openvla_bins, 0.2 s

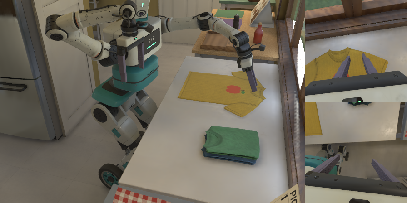R -83 -124 1261, 3 85 53, -48 48 -74, 128. L 511 -77 1507, 38 84 39, -30 51 -80, 47. Base. Camera 1601, -3 -85 -53

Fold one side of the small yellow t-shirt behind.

128 128 128 128 128 128 255 139 146 136 127 130 124 94 128 128 128
